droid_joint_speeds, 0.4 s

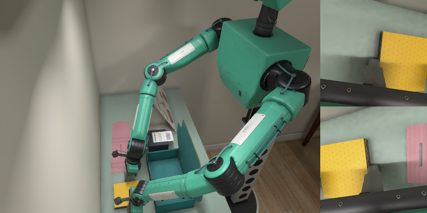R joints 65 0 -116 53 -115 37 79, 669 61 22, 33 19 -93, -6 -97 -22, 0. L joints 70 28 -120 63 -88 25 30, 687 207 22, 27 -25 -93, -19 -96 20, 0. Torso joints 895. Base. Camera 743 778 1114, -24 -72 -65, -95 30 2

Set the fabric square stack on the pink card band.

[0.03, 0.02, 0.00, 0.05, -0.01, 0.02, 0.03, 1.00, 0.03, 0.02, -0.02, 0.05, -0.04, 0.00, 0.06, 1.00, 0.000, 0.000, 0.000, 0.000]
